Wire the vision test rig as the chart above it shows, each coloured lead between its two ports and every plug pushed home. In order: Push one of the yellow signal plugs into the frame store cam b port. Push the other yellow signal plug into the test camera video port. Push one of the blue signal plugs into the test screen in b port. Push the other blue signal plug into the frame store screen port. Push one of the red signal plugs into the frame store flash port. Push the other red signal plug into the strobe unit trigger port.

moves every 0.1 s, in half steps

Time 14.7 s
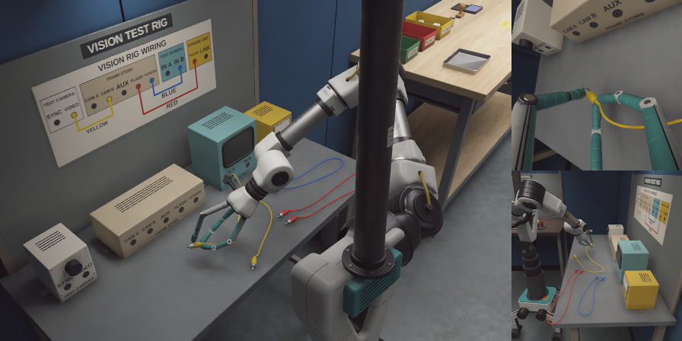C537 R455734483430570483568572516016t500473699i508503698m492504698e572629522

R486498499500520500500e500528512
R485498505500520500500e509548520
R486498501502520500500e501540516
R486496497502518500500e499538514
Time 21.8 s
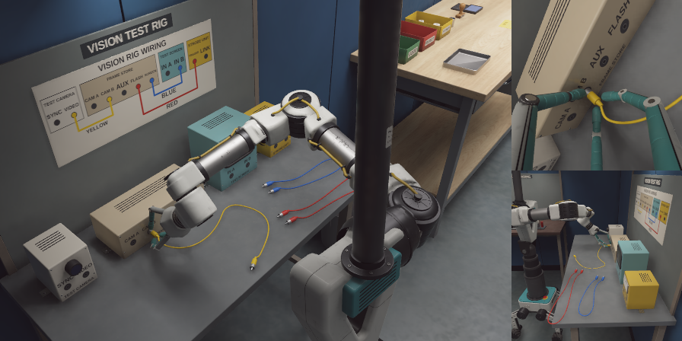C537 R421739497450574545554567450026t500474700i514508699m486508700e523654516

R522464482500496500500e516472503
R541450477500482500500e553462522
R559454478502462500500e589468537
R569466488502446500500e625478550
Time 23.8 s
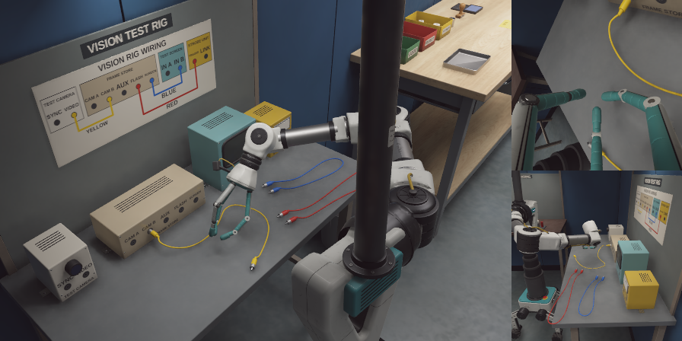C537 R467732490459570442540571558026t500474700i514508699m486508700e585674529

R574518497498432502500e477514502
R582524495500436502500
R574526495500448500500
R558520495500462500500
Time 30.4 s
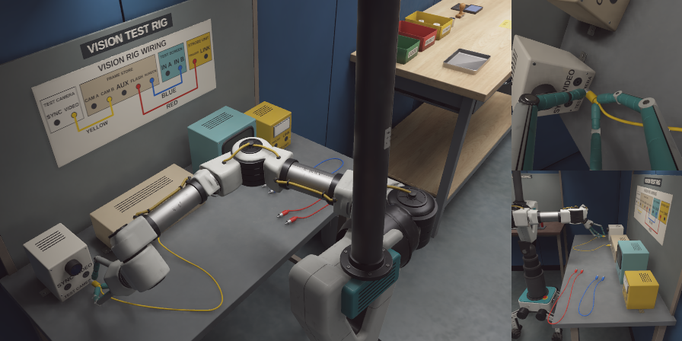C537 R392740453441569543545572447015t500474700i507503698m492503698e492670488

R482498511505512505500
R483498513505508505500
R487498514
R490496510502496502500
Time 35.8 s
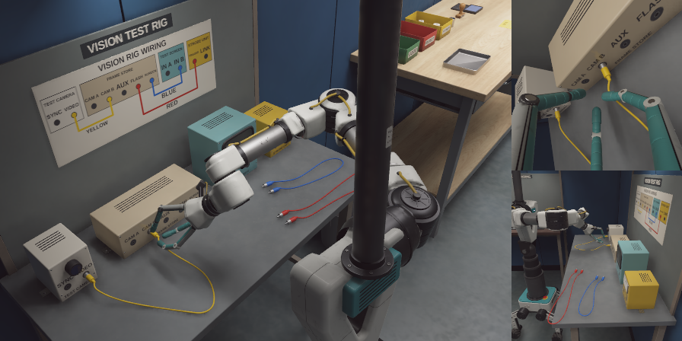C537 R429731489427567515563574477026t500474700i514508699m486508699e548659527

R601504604503462496500e685488522
R597502600503462496500e672486508
R592500594502464498500e651490496
R584498587502468500500e636516491
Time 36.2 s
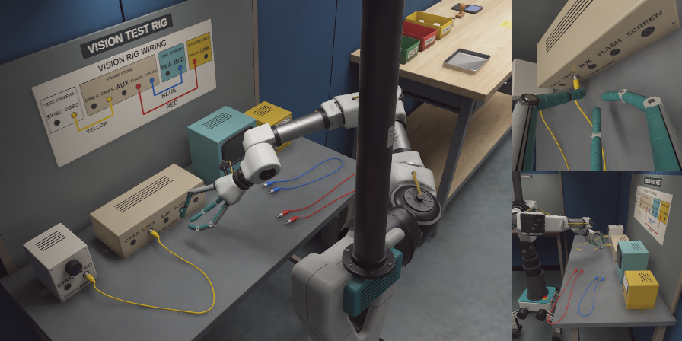C537 R447732506427568499568573493026t500474700i514508699m486508699e579656529

R578494586504470503500e633560486
R584496587504468501500e624592480
R593500591504464501500e613586474
R600500596504462501500e591564472
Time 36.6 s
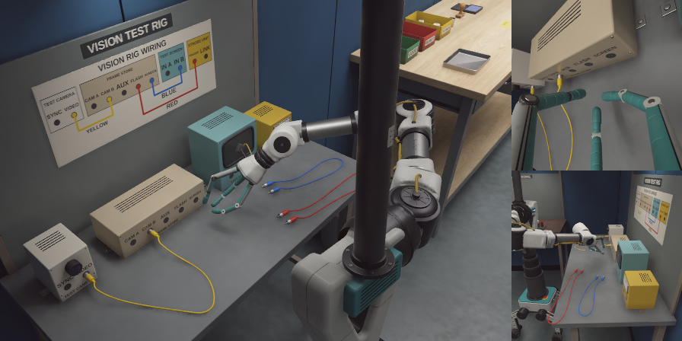C537 R463732522429569487568573507026t500474700i514508699m486508699e600667526

R601500600504462501500
R601500602504464501500
R599504604504466501500
R596508607504472501500
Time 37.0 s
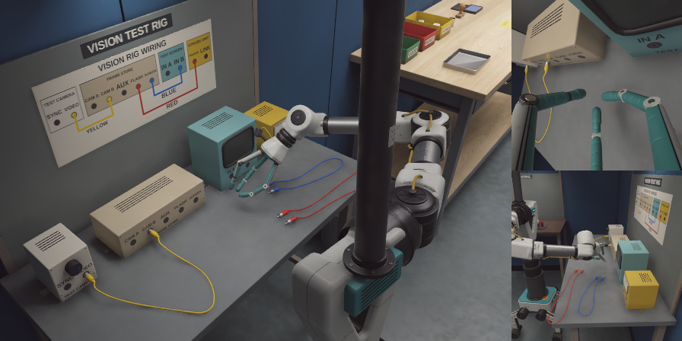C537 R481733540433569473565572523026t500474700i514508699m486508699e611673522

R592512609504478501500
R591516613502480500500
R589518610502482500500e476510510
R586516608502484500500
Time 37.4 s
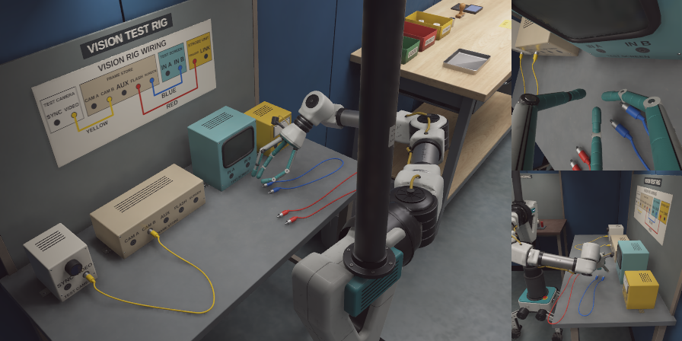C537 R498736560436569466561573531026t500474700i514508699m486508699e610676522

R578514596502486500500
R563510577502488498500
R543506553502490498500
R524502527
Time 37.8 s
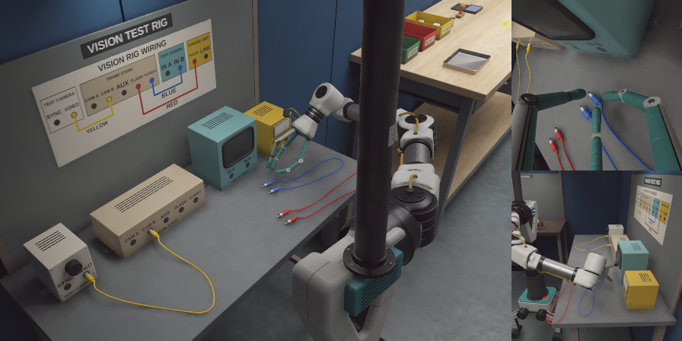C537 R509738573438569461558573536026t500474700i514508699m486508699e603678525

hold
hold
hold
hold
hold
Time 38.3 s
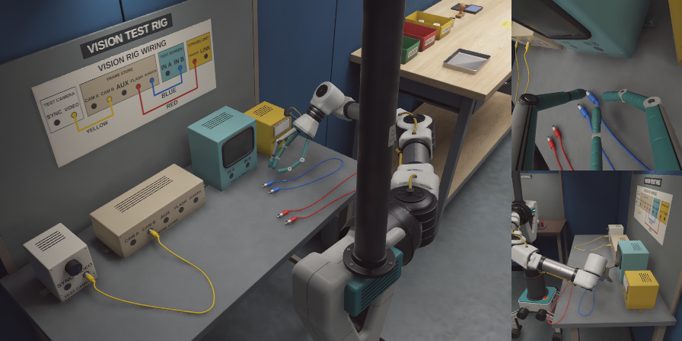C537 R509738574439569462559572537026t500474700i514508699m486508699e602678525

hold
R499496496
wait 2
R499498494500502500500
R495504485500510500500
R491510472500522500500
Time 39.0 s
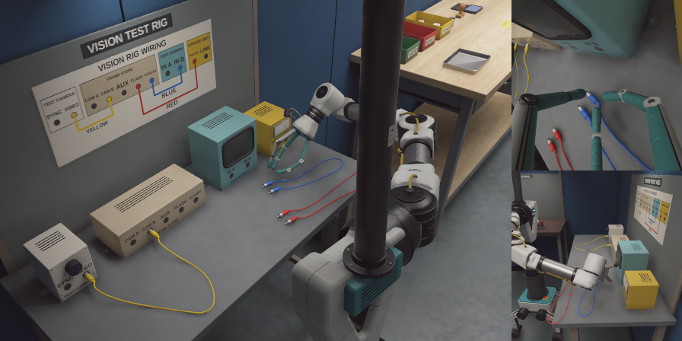C537 R509739573438569463559572536026t500474700i514508699m486508699e603678525

R489518459502534500500
R487522451502540500500
R488526457500532502500
R491528474500520502500
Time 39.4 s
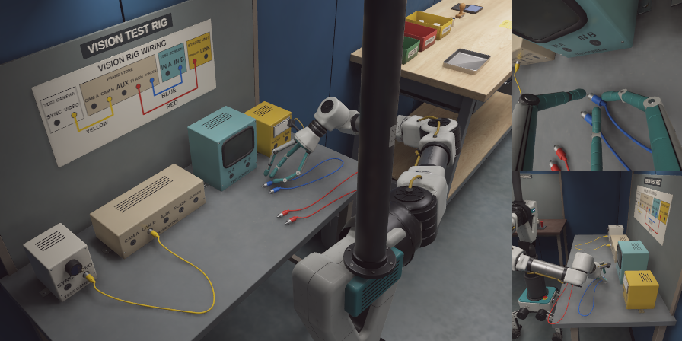C537 R506744567432569478566572522026t500474700i514508699m486508699e617677519

R494526489
R497520495
hold
Rm501500501
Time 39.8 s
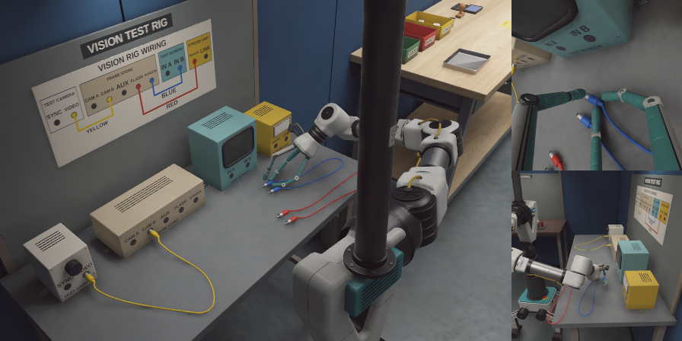C537 R506747566431569479566572520025t500474700i514507699m486507699e618679518

Ri500502501
Ri499503501m501503502
Ri499504502m501504502
Ri499505501m500506501
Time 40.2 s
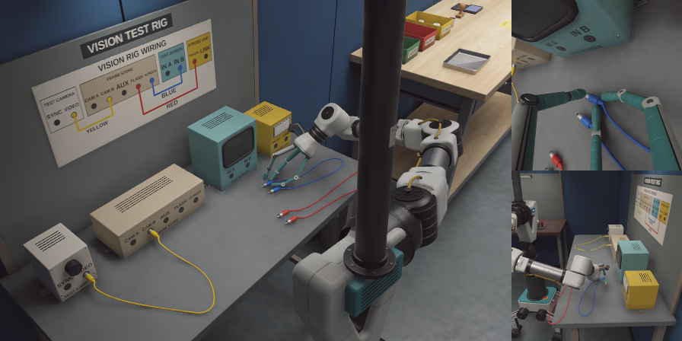C537 R506747566431569479566572520024t500474700i513507700m487506700e618679518

Ri500506501m500507501
Ri481492492m519493492
R501504496i476489490m523490491
Ri481491492m517492493
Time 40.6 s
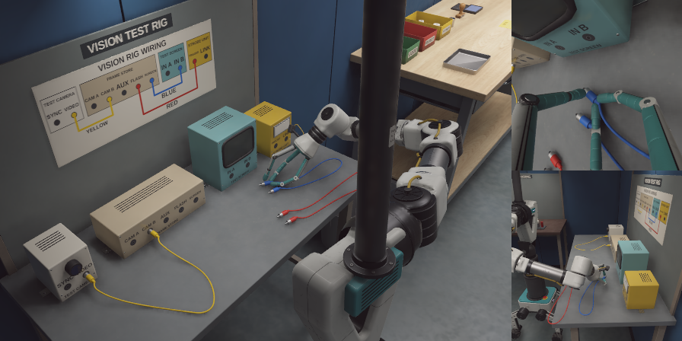C537 R506748566431569479566572520015t500474700i508501697m493502698e618679518

Ri482498494m516498495
Ri483501495
hold
Ri483499494m516497494
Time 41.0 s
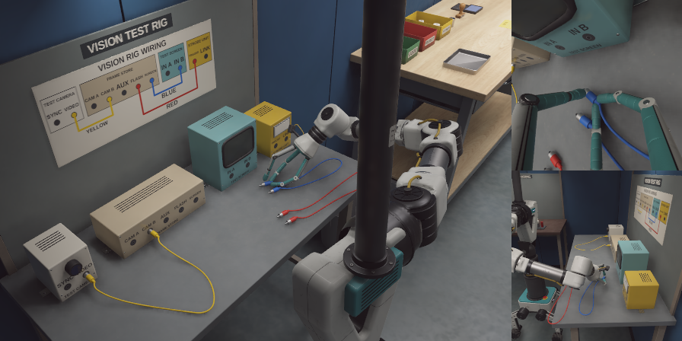C537 R506747566431569479566572520015t500474700i507503698m493504698e618679518

hold
hold
hold
hold
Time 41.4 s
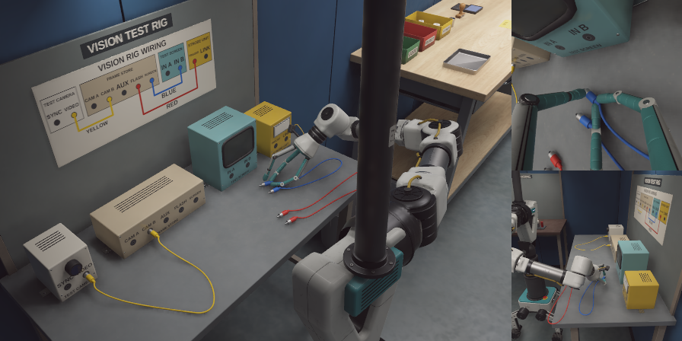C537 R506747566431569479566572520015t500474700i507502698m492503698e618679518

hold
R501478496
R499458494500502500500
R499438492500512500500
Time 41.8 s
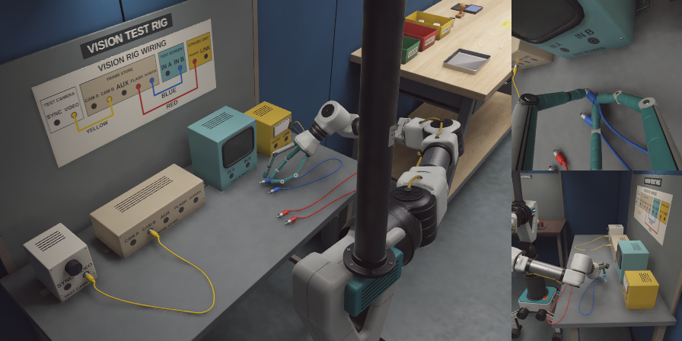C537 R506743566431569480566572520015t500474700i507502698m492503698e619678518

R498432487500526500500
R501442484500544500500
R499458482500556500500
R498474479500562500500
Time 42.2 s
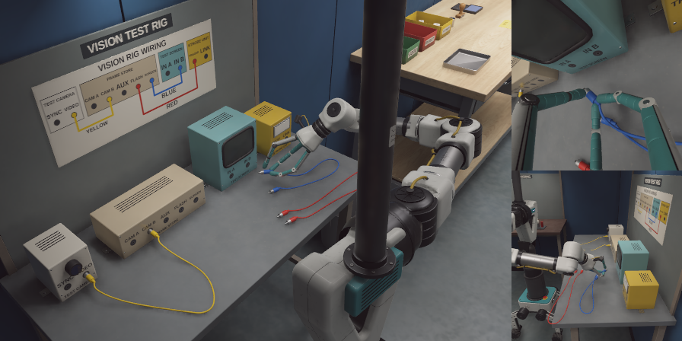C537 R506735565428570499569572501015t500474700i507502698m492503699e628674513

R496484479500562500500
R495488481500562500500
R493492480498562502500
R491496484498562502500
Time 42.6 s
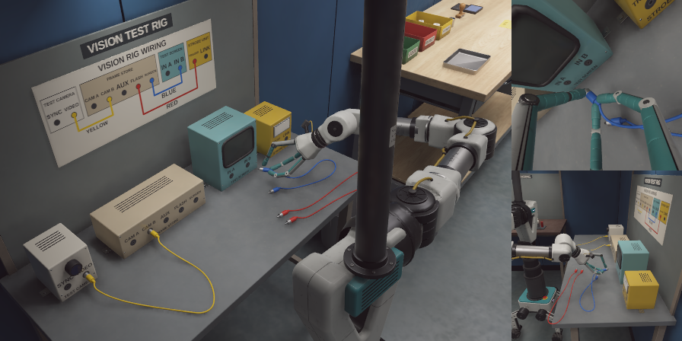C537 R505733564433569526565572475015t500474700i507502698m492503698e634671508

R486500489500560500500
R477510502500556500500e466488528
R467520514500548500500
R465526524500534500500
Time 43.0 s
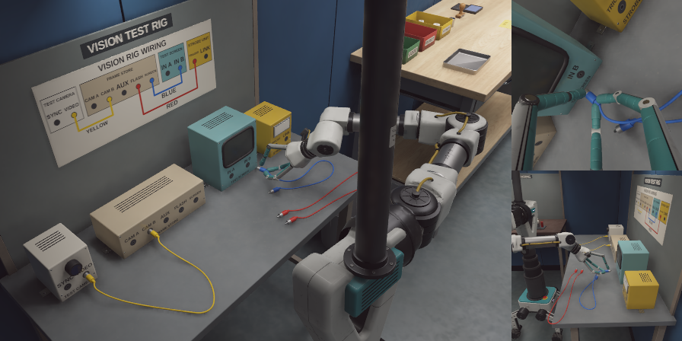C537 R502735565442569544554572457015t500474700i506502698m492503698e629669512

R469528523
R481520517
hold
hold
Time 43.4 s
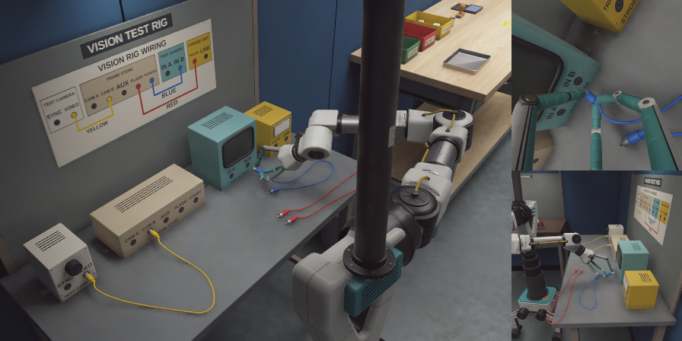C537 R498739569446569548551572453015t500474700i506502697m492503698e622670516

hold
hold
hold
hold
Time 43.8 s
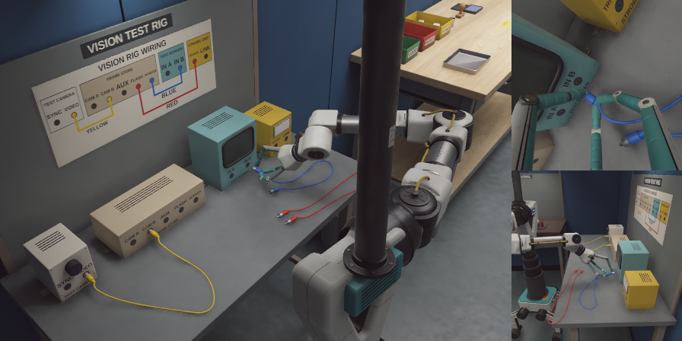C537 R498740569446569548551572453014t500474700i506502697m492503698e622670516

R491496504499508496500
R482496511495514493500
R475494516493516493500
R477496516495512493500
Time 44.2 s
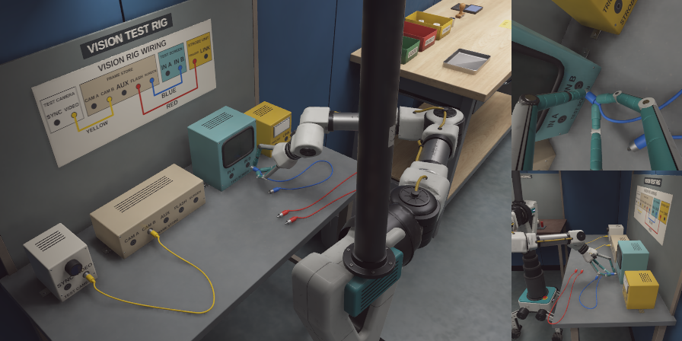C537 R496740572452573550550569447015t500474700i506502697m492504699e617669519

R483494513497504495500
R488494510498496498500
R490494510500488500500
R490492508502486500500
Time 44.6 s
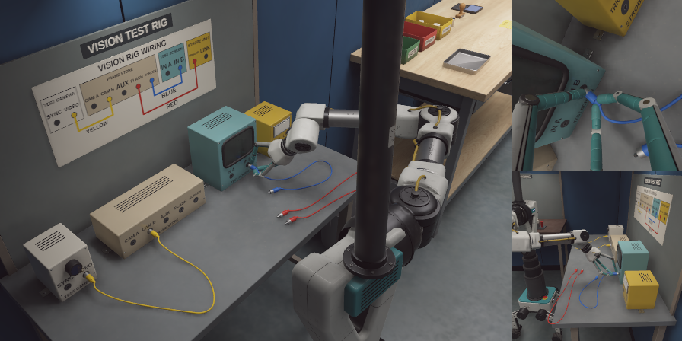C537 R494739574453574548552567447016t500474700i507503698m492504699e614669521

R493494507502488500500
R493494503
hold
hold
hold
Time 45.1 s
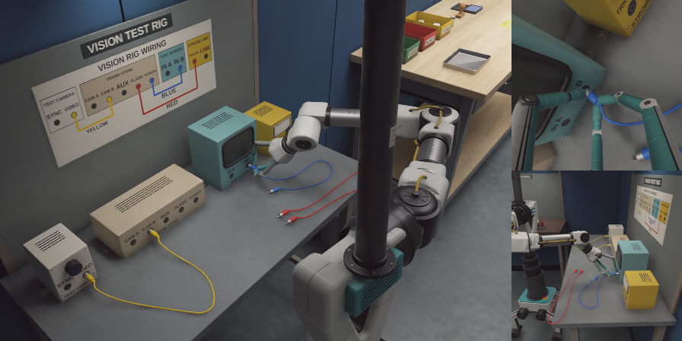C537 R493739574450574546555567450017t500474700i507505698m492506699e614669521

R491494504
R486492508
R482492511
R479490512
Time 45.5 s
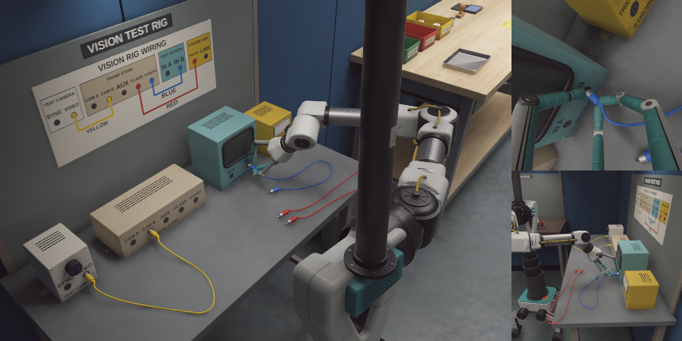C537 R492739575451574545555567450020t500474700i506508698m491509699e613669521

R479490512502500502500i484493494
R479490512i484490494m517488493
hold
R489494506t500499500i484492494m517489494
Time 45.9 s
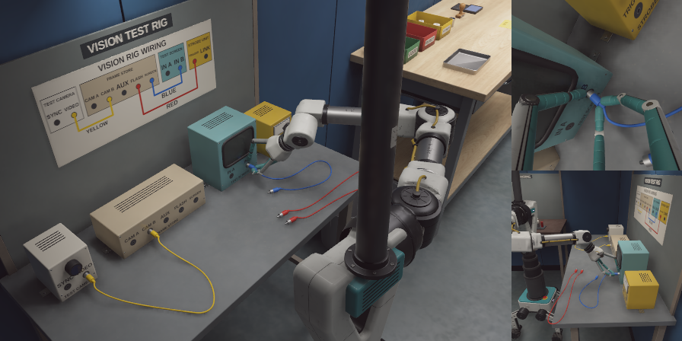C537 R491738576451574545555567450021t500474700i507510698m491511699e612669522

R496500499t500498500
R503506493t500497500i484491494m517489493
R504508491t500499500
Rt500501500i484494494m517492493
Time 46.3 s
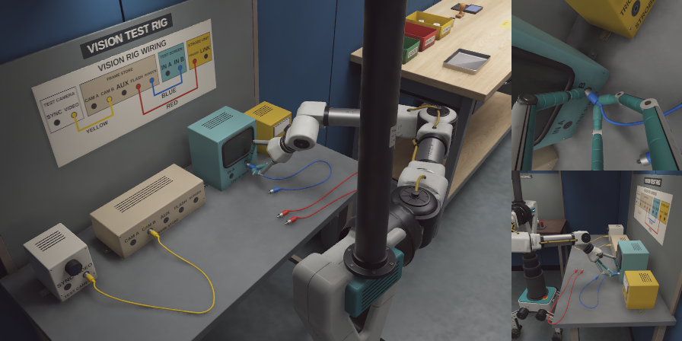C537 R492739575450574546554568450018t500472700i507505698m492506699e613670521

Ri483498495m516496494
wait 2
Ri510505500m493504500
Ri512506499m490506500
Ri511506498m487507500
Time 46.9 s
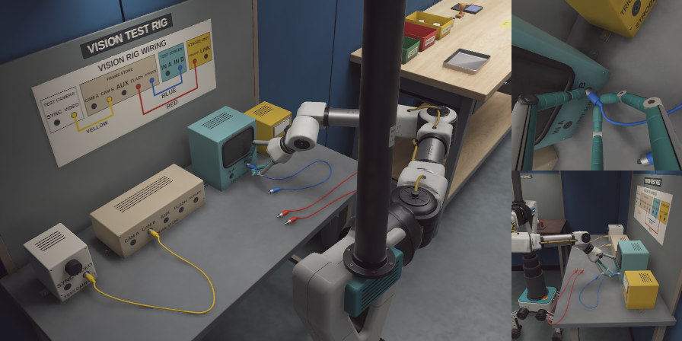C537 R492739575450573546554568451022t500473700i510507697m489508698e613670521

Ri505502500m496502500
Ri498498502m503497501
Ri496497503m506495501
Ri496497502
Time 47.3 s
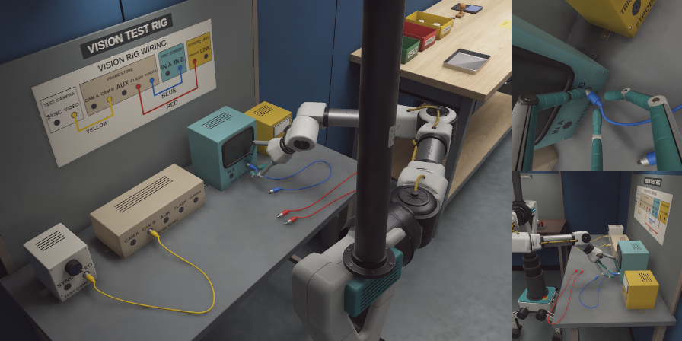C537 R492739575450573546554568451031t500473700i517510698m483510699e613670521

hold
Ri499499500
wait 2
R508480489
R520464481500496500500
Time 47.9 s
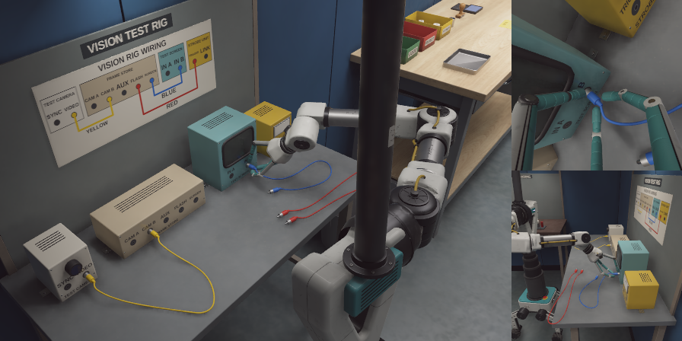C537 R492739575450573546554568451026t500473700i514508699m486508699e614670521

R533452474500482500500
R542454473500462500500
R544468480502446502500
R541480489501436504500
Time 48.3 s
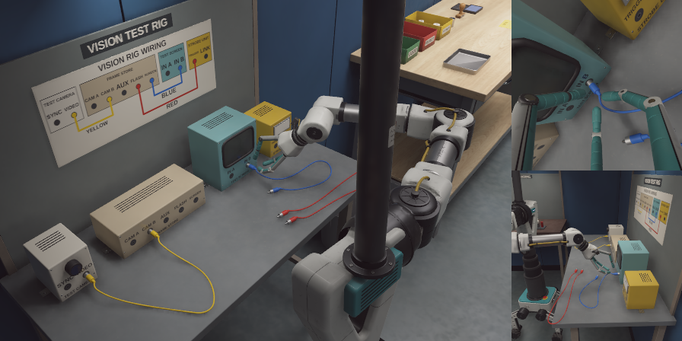C537 R498732570442574536563568462026t500473700i514508699m486508699e624669515

R537492497501432504500
R533496500501430504500
R531500500501430504500
R529500497501430506500
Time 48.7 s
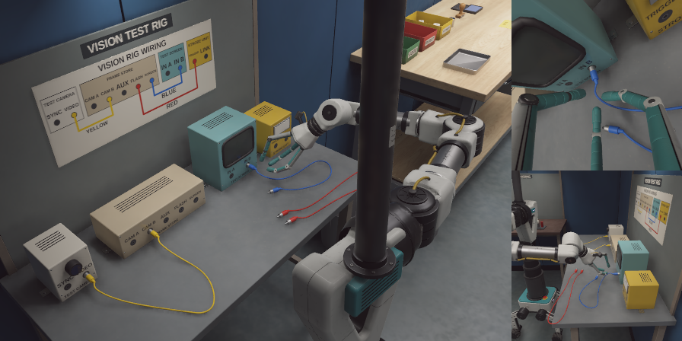C537 R504731569432573509572569490026t500473700i514508699m486508699e628672513

R527504497501428506500e468512520
R527508495501430506500
R529514495501432504500
R532520494499438504500
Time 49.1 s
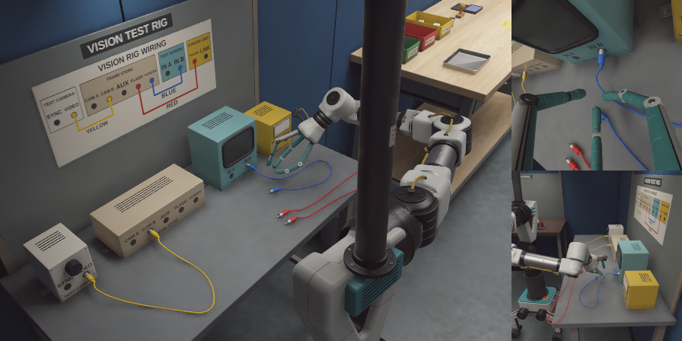C537 R509733567432570480567571520026t500473700i514508699m486508699e621674517

R528524493500450502500
R522524492500464502500
R514516492500480500500
hold
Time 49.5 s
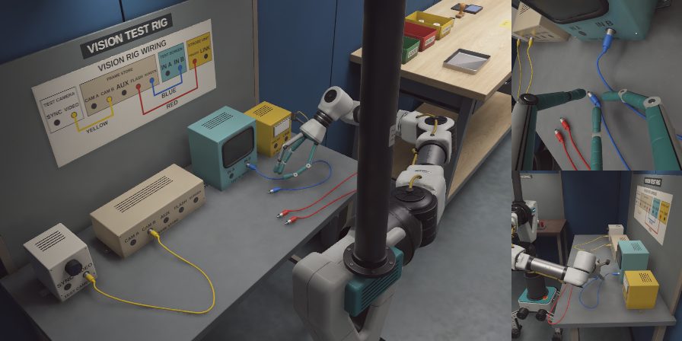C537 R514737565438569464560572535026t500473700i514508699m486508699e614677520

hold
hold
R500496498
R499498496500502500500
R496502487500512500500
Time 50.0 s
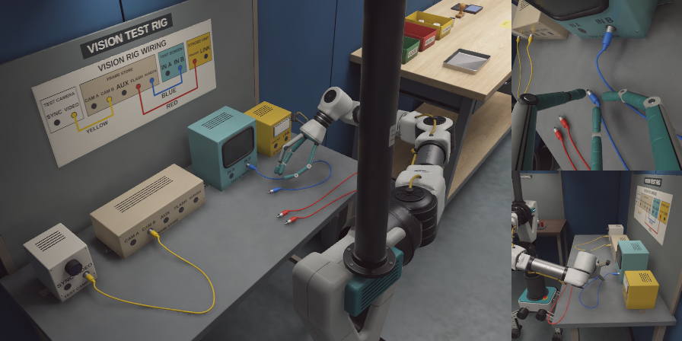C537 R514738565439569462559572536026t500473700i514508699m486508699e614677521

R495510475500524500500
R491516460500538500500
R488522453502544500500
R489528459500538502500
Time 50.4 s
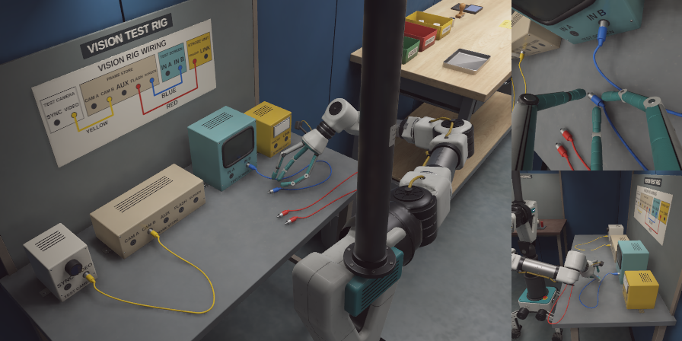C537 R512741560433570475565572524026t500473700i514508699m486508699e624676515

R491532472500526502500
R495530485
R497522493500506500500
hold
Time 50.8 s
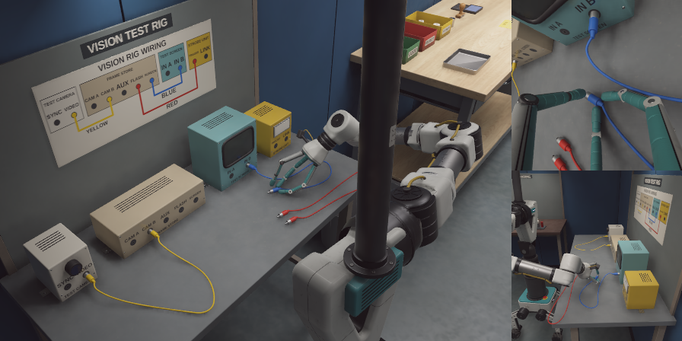C537 R511747558430569483567572516025t500473700i514507699m486506699e628676512

hold
Ri499502501m500503501
Ri499504502m500504501
Ri499506502m501506502
Ri487497498m514497498
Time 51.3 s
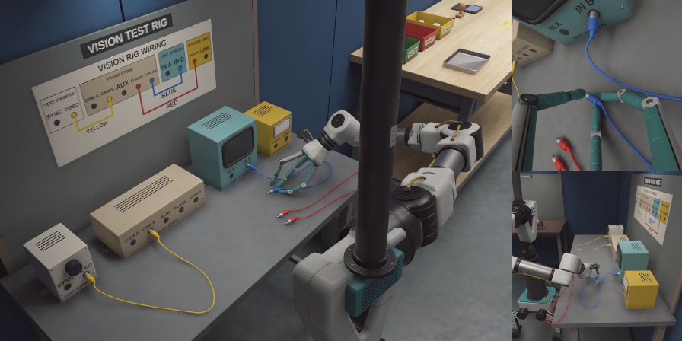C537 R511747558430569483567572516024t500473700i512507700m487507700e628676512

Ri475490490m525490490
Ri480491491m519491491
R498498498i481496492m517496493
Ri481500493m517500494
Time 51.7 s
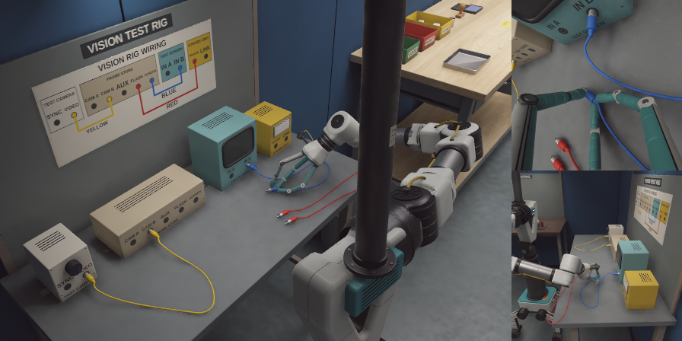C537 R511747557430569483567572516015t500473700i507501698m492501698e628676512

hold
hold
hold
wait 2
R495480493
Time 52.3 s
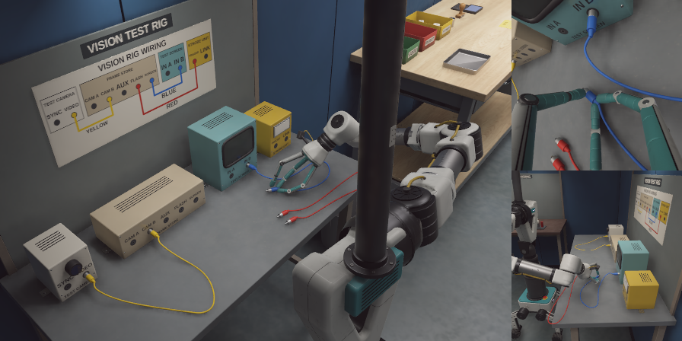C537 R511747558430569483567572516015t500473700i507502698m492502698e628676512

R488460486
R471434472500506500500
R455424455500516500500
R434438437500532498500
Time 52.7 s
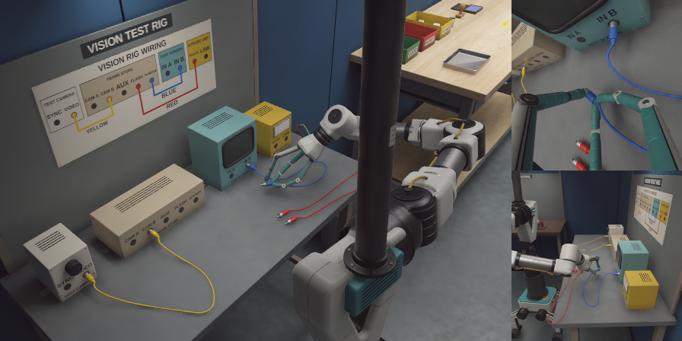C537 R507739554429569486568572513015t500473700i507502698m492502698e629674511

R423462423500546498500
R419478420500550500500
R424488425500548502500e483486513
R430490430500544502500
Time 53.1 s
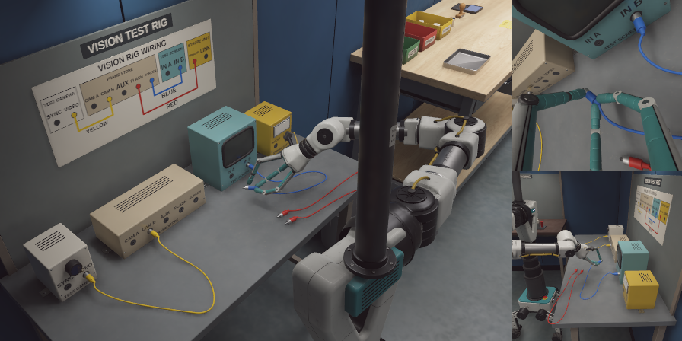C537 R493734543429570506570572494015t500473700i507502698m492502698e629672512

R431492432500542502500
R431494434500544500500
R431494436500544500500e416506547
R421494432500550500500e375514558
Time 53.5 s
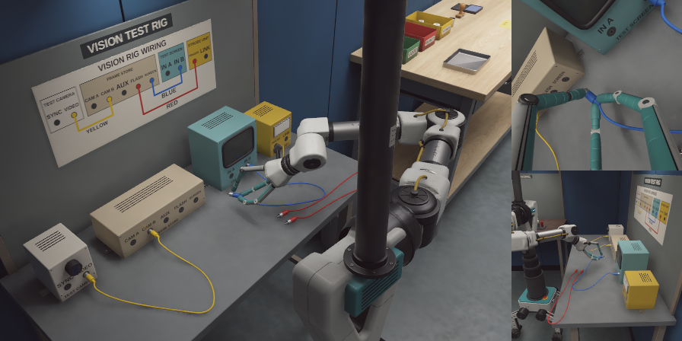C537 R480733531433570526565572474015t500473700i507502698m492502698e618670519

R410494424500558500500e329522566
R402502435500556500500e304526557
R400516459502548502500e314528539
R419530489502532500500
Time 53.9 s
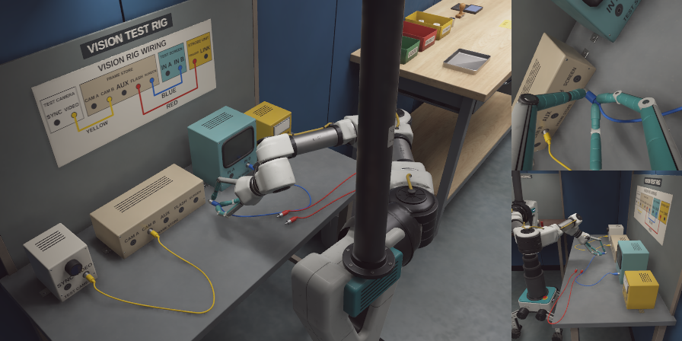C537 R463735523444569545553572456015t500473700i507502698m492502698e586675529

R443534510502518500500
R471524515
hold
R498502502
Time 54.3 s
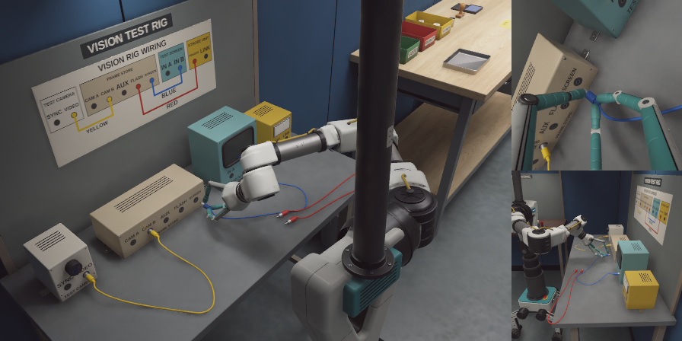C537 R458739525447569549551572453015t500473700i507502698m492503698e575678530

hold
hold
hold
hold
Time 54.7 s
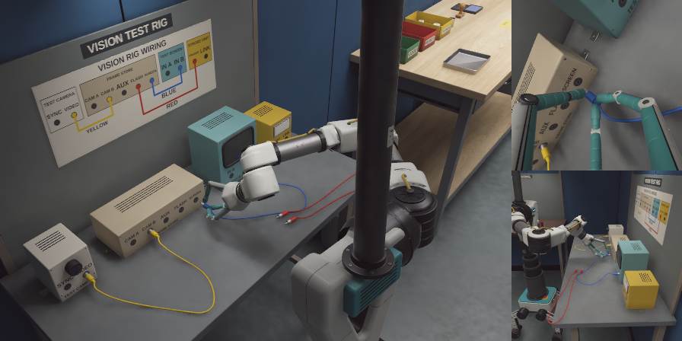C537 R458740525447569549551572453015t500473700i507502698m492503698e575678530

hold
hold
hold
R491496504497504495500
R484496511493508493500
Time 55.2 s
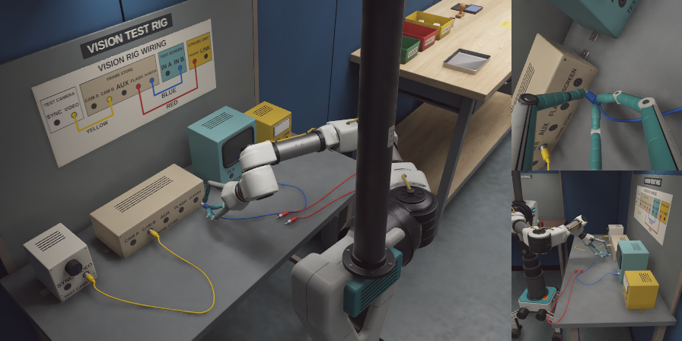C537 R457739526448570548551571452015t500473700i507502698m492503698e575678530

R477494514491510492500
R479494514493508495500
R484494511496502497500
R488496510500496498500
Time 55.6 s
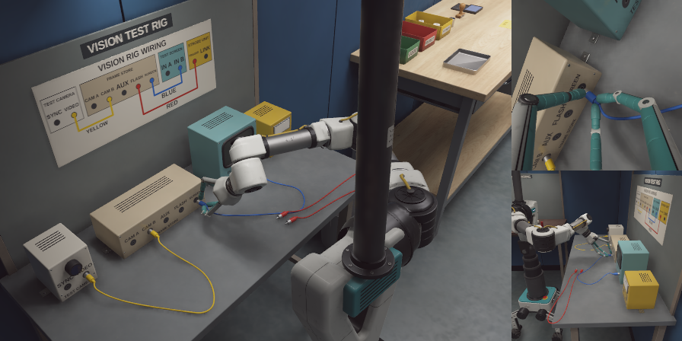C537 R454739528452574548552567447015t500473700i507502698m492503698e570677530

R490496508500492500500
R492494509502490500500
R493492507
hold
